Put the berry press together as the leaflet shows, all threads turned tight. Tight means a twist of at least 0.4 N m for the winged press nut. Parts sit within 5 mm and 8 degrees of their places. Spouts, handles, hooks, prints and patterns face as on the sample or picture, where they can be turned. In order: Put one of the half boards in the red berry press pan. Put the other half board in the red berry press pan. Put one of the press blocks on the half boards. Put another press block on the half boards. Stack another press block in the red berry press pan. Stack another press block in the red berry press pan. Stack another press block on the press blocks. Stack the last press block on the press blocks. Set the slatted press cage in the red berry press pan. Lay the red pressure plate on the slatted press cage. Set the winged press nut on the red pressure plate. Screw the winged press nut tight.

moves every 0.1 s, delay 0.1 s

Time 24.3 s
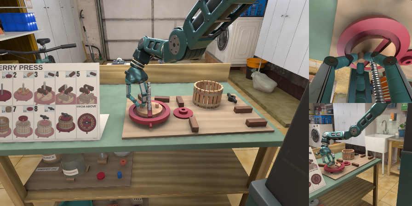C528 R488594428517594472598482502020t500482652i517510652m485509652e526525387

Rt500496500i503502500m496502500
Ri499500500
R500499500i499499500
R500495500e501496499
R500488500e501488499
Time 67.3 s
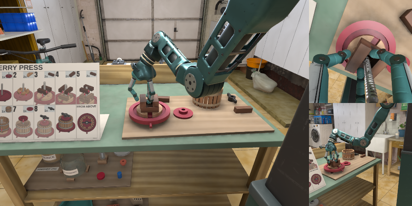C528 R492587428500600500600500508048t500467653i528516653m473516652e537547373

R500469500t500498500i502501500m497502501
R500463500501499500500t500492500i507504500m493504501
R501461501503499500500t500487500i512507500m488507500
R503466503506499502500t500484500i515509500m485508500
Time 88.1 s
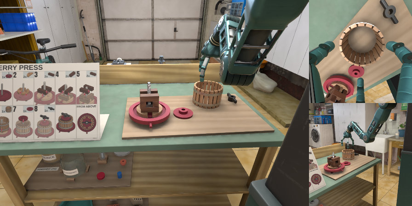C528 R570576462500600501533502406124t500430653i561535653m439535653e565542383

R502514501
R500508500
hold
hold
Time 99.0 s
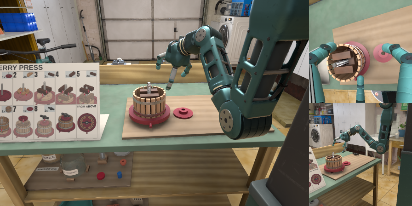C528 R523567431484588544574540446102t500436653i550529653m451528652e554558342

R520525504484502493500t500508500i490494500m511494500
R517526503483502494500t500508500i490494500m510494500
R515525503483501495500t500508500i490494500m510494500
R514525503483501495500t500509500i491495500m505497500
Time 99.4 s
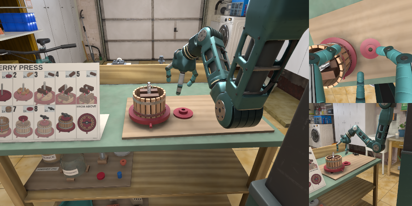C528 R531578433494597521576519438077t500446653i538522653m463522652e554557351

R512525503484501496500t500510500i495497500m504498500
R509526502487501497500t500512500i496498500m504498500
R506525501491500497500t500512500
R503519501495500498500t500503499i493496498m507496498
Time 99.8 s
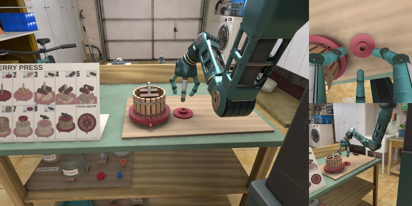C528 R535590433500600502576501435060t500460653i532519653m468519652e554555359

R501513500t500501500i499500500m501500500
R501507500t500502500
hold
hold
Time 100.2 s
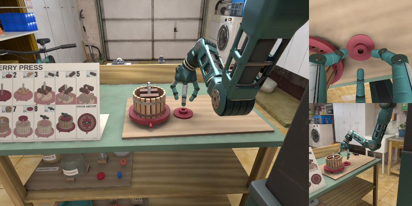C528 R536593433500600500576500435056t500463652i531518653m469518652e554555359

hold
R499504500
R499510499
R499516499
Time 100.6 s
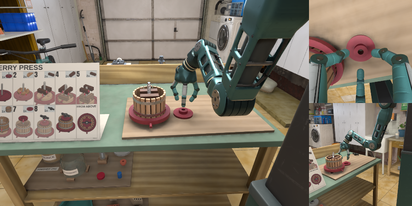C528 R536595433500600500576500435056t500464652i531518653m469518652e554555358

R500521500t500503500i497498500m502499500
R500521500t500508500i492496500m507496500
R500518500t500512500i490494500m510494500
R500512500t500501500i498499500m502499500
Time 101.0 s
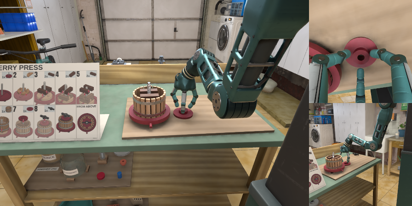C528 R536604433500600500576500435043t500471652i525515653m474515653e554555356

R500507500t500505499i493496498m507496498
Rt500507497i489494495m509495496
Rt500512496i485492494m513492495
Rt500508497i488493495m511494496
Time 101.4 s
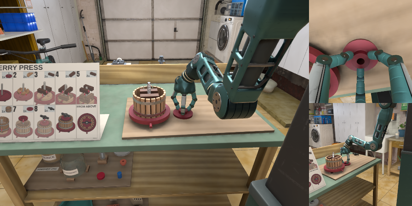C528 R536606433500600500576500435035t500475651i522513652m477513652e554555356

Rt500505499i491495497m508495497
hold
R500494500
R500487500t500505498
R500475501
R500464500t500507497i489494495m511494496
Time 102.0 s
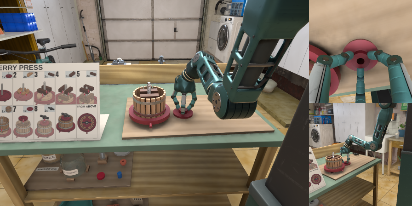C528 R535603433500600500576500435036t500474652i522513652m477513652e554555357

R500455500500500501500t500508496i487493494m512493494
R499451500t500509496m513493494
R495450500i487493494
R488452499500499500500i487493494
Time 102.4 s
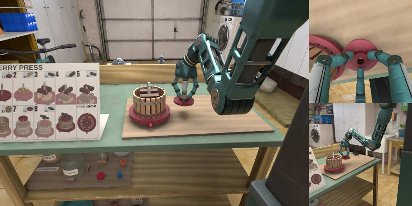C528 R535584433499600500576501435035t500475651i522513652m477513652e553553363

R475459498500498500500t500508497i487493494
R463467496499498500500i487493494
R455472495499497499500
R451474495500497500500
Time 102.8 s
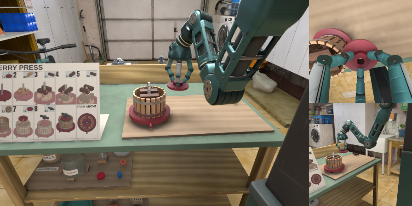C528 R523567432500600500578500437035t500475651i522513652m477513652e547550370

R451477495500497500500
R454479495500497500500
R462488496500497501500
R473497497500498501500
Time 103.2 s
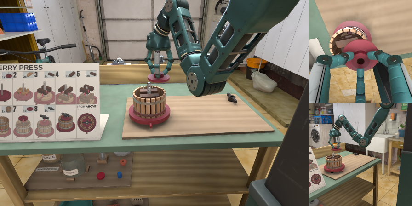C528 R502558429500600500581500441035t500475651i522513652m477513652e536545375

R486505498
R495507500
R500505500
hold
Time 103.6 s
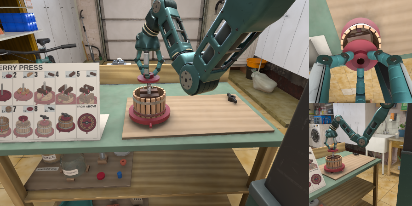C528 R496561428500600500581500442035t500475652i522513652m477513652e535546373

hold
Ri486494494
R500499499i486494494
R501501499i486494494
R501504500i486494494
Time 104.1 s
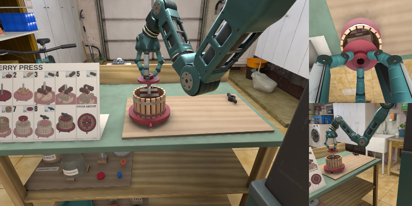C528 R496562428500600500581500442035t500475652i522513652m477513652e535546373

R501509500i486494494m513493494
R501514500i486494494m513493494
R501517499i486494494m513493494
R500518499i486494494m513493494
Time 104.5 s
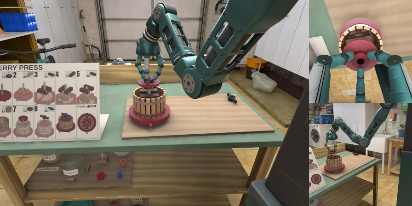C528 R497567429500600500581500442035t500475652i522513652m477513652e537548370

R500516500i486494494m513493494
R500513500i486494494m513493494
R500509500i486494494m513493494
R500504499i486494494m513493494
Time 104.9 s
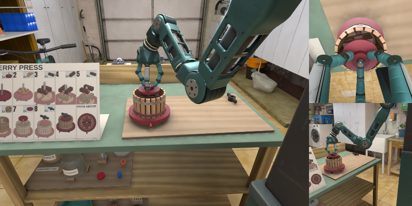C528 R497575428500600500581500442035t500475652i522513652m477513652e538550367

R500500499i486494494m513493494
Ri486494494m513494494
Ri486494494m513494494
Ri486494494m513494494
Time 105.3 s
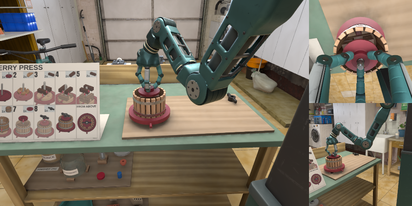C528 R497575428500600500581500442035t500475652i522513652m477513652e538550367

R500501500t500506498i489496496m510495496
Rt500502499i496499499m503498499
Rt500499500i501500500m499500500
Rt500499500i501501500
Rt500498500i502501500m499501500
Rt500498500i502501500m498501500
Rt500496500i504502500m496502500
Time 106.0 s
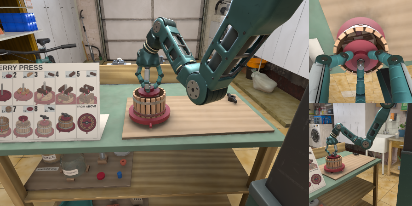C528 R497575428500600500581500442039t500472652i524514652m475514652e538550367

hold
Rt500497500i503502500
Rt500498500i502501500
hold
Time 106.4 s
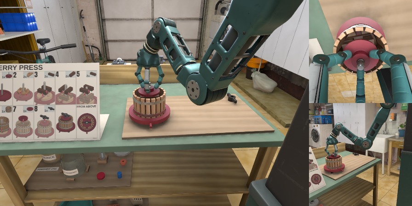C528 R497576428500600500581500442049t500467652i528516652m472516652e538550367

Rt500498500
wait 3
R502495500501500500500
R505491501502500501500i501501500m498501500
R512490503505501502500
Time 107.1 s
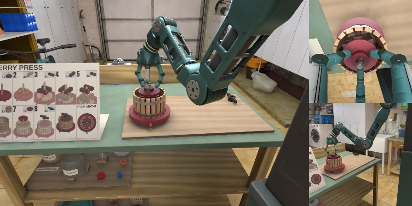C528 R498574429499600501581502442050t500466652i528516652m472516652e539550367

R520491506509502503500
R529495509513502505500
R536499510515503506500
R541502511517504505500
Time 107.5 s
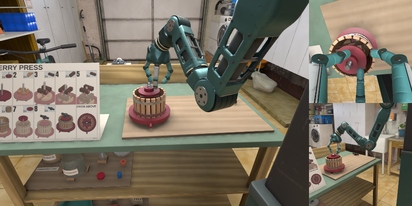C528 R509571433492598519578518441052t500466652i529517652m470517652e547554359

R543503512518504504500t500499501
R545503513517504503500
R547503514517505501500
R548504515515506499500
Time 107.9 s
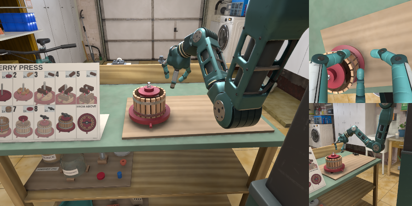C528 R529572440489589544573538443052t500465653i529517652m470517652e554558346

R549504516512506498500
R550504517508506496500
R551504517505506495500
R551503517501506495500
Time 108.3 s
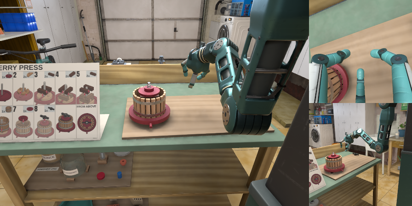C528 R551574448497582557570543442052t500465653i529517652m470517652e557558344

R550502518496506496500
R550502518492506497500
R550502518489506498500
R549502518485506499500
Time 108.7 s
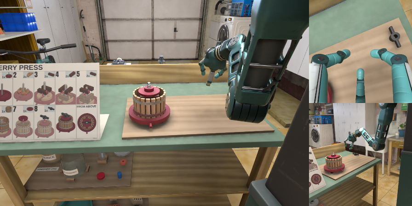C528 R573575456505588548566533432052t500465653i529517652m470517652e563555358

R547502517483505501500
R544501516482504502500
R541501515482504503500
R538502514483504504500
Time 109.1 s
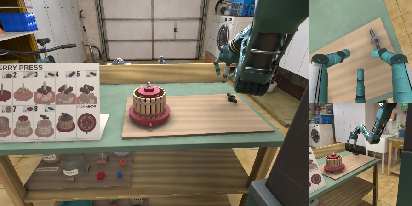C528 R593576463505597522561515422052t500465653i529517652m470517652e575543379

R534503513484503505500
R526508510487503504500
R518513507490502502500
R510515503495501501500
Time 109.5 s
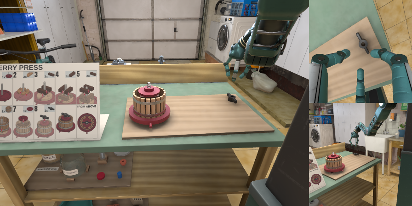C528 R604580468500600502557501418052t500465653i529517652m470517652e585527393

R503512500
R500507499500500500500
hold
hold
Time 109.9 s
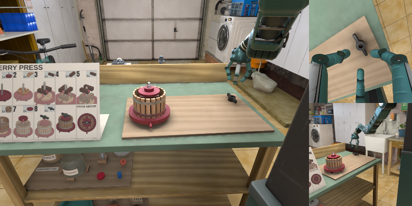C528 R605583468500600500556500417052t500465653i529517652m470517652e586526394

hold
R499503500
R499509500e500509500
R500517500e500518500
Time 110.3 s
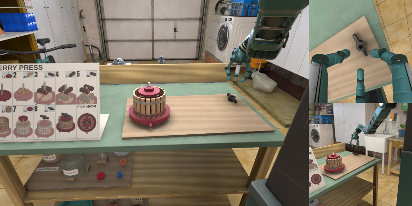C528 R605585468500600500556500417052t500465653i529517652m470517652e586527394

R500522500e500522500
R500522500e500521500
R500519500e500520500
R500512500e500515500
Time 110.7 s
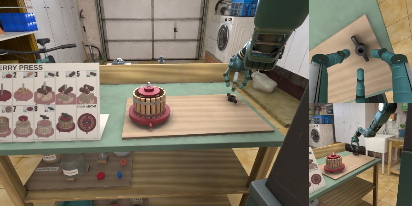C528 R605594468500600500556500417052t500465653i529517652m470517652e586537394

hold
hold
hold
hold
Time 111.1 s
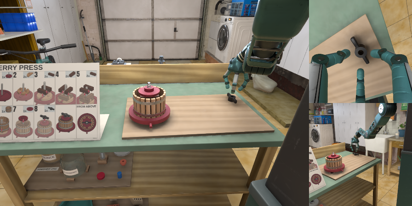C528 R605595468500600500556500417052t500465653i529517652m470517652e586538394

R500505500
R500510500
R500517499
R500521499t500503500i498499500m501499501
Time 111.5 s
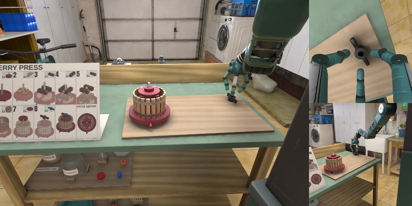C528 R605599468500600500556500417052t500465653i529517652m470517652e586538394

R500521499t500509500i493496500m506496501
R500518500500500500500t500513500i490494500m510494500
R500513500t500511500i490494500m511494500
R500507500t500506500i496497500m505497500
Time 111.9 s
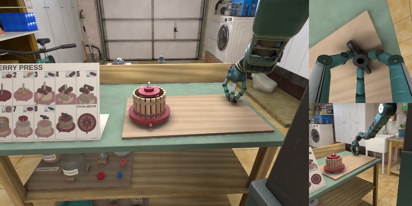C528 R605607468500600500556500417033t500476653i522513653m478513653e586536395

R499504500t500498500i500500499m505497500
Rt500505498i494496497m506497497
Rt500510496i488493495m510494495
Rt500514494i484491493m513493493
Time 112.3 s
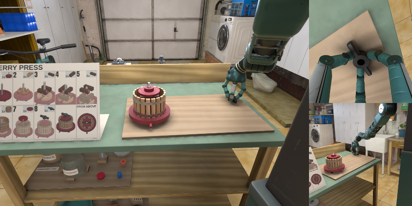C528 R605607468500600500556500417031t500477653i522513652m480512652e586536395

Rt500512495
hold
Ri486491494m513493494
R501499499e500497500
R501493499e500491500
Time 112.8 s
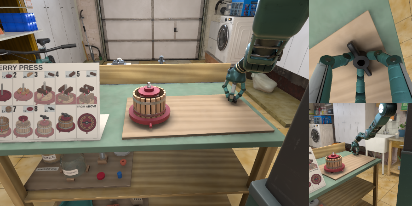C528 R605607468500600500556500417030t500478652i521512652m480512652e586536395

R500485500e500484500
R500476500e500481500
R499471499e499481499
R499473499e499480499
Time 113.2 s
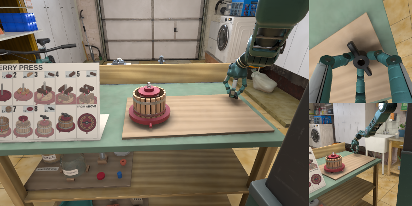C528 R605598468500600500556500417030t500478652i521512652m480512652e586528395

R500476500e500479500
R500480500e500479501
R500478500e500479500
R500478500e500478500
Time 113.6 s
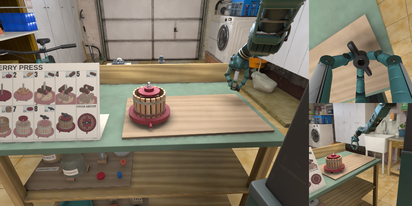C528 R605588468500600500556500417030t500478652i521512652m480512652e586519395

R500479499e500478501
R500478499i485490493m513494494e500478500
R500477500e500478500
R500478500e500479500
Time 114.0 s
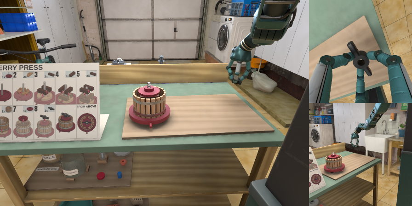C528 R605579468500600500556500417030t500478652i521512652m480512652e586510395

R500479500i485490494m513494494e500479500
R499481500i486490494m513494494e500478501
R499485500i485490493m513494494e501478502
R500492499i485490493m513494494e501486501
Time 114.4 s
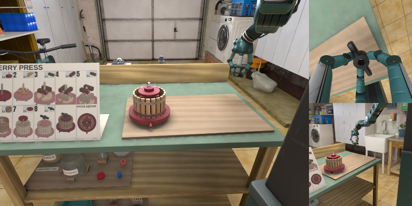C528 R605571468500600500557500418030t500478652i521512653m480512652e586500395

Ri485490493m513494494e500496501
R500499500i485490493m513494494
Ri485490493m513494494
Ri485490493m513494494
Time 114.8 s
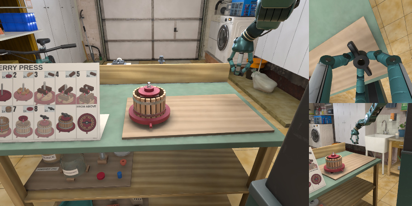C528 R605571468500600500556500417030t500478652i521512653m480512652e586499395

Ri485490493m513494494
R499496500i485490493m514494494
R498491499i485490493m514495494
R491488497500497500500i485490493m514495494
R480486493499493500500i485490493m514495494
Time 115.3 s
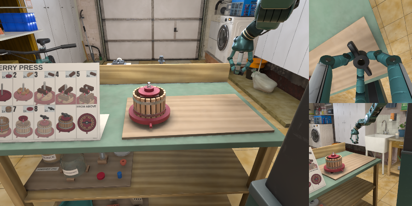C528 R604568467500600500557500418030t500478652i521512653m480512652e585501394

R467487489499489500500i485490493m513495494
R457491486500486500500t501511496i485489492m513495494
R452495484500484500500t501511496i485489492m513495494
R450495484500483500500t501511496i485489492m513495494
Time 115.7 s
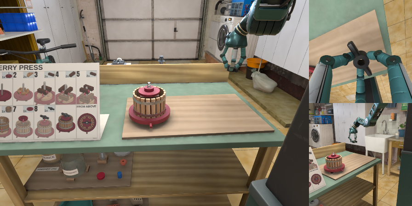C528 R589564462500600500571500429030t500478652i521512653m480512652e576511387

R450495484500483500500i486490493m513495494
R450496484499483501500t501511495i486490493m513495494
R451496484499483501500t501511495i486490493m513495494
R450496483500483500500t501511495i486490492m513495494
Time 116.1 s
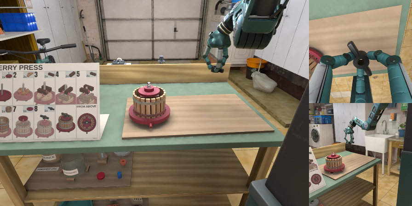C528 R567562454500600500587499450030t500478652i521512652m480512652e566518382

R450496483500483500500t501511496i486490493m513495495
R450496483499483501500i486490493m513495495
R450495484499483501500i486490493m513495495
R451495484500483501500t501511495i485489492m513495494
